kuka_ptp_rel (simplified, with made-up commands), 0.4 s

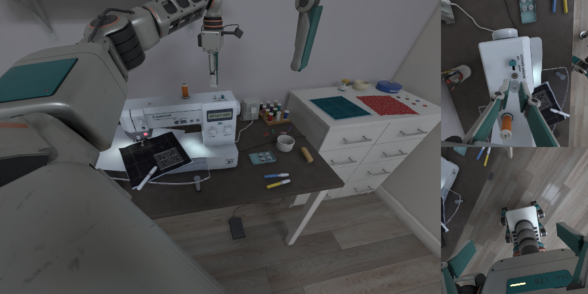R joints 137 4 -83 82 -91 131 -141, 341 33 589, 0 0 -100, 0 -100 0, 144. L joints 107 42 -95 49 -132 129 78, 660 499 380, 0 0 -100, -88 -47 0, 18. Torso joints 316. Camera 109 51 661, 60 45 -66, 60 -80 0

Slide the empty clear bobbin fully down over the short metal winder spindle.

L: PTP_REL {A1 -2.96, A2 7.40, A3 5.28, A4 16.55, A5 -2.33, A6 -7.63, A7 13.22}
L: GRIP(0.0)
